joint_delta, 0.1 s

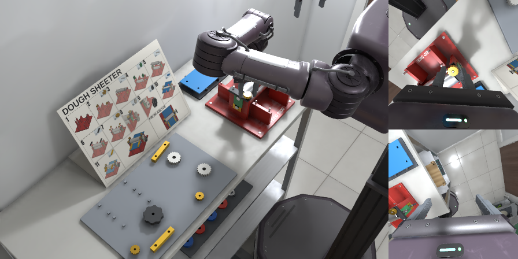R joints 128 66 -135 105 -77 11 -36, 446 -377 217, 0 0 -100, -33 -94 0, 110. L joints 98 25 -111 110 -71 1 130, 405 68 143, 0 0 -100, 69 72 0, 36. Torso joints 840. Base. Camera -117 969 1206, 41 -48 -77, -77 -64 0

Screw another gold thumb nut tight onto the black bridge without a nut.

L499498500499499501500464 B500500500
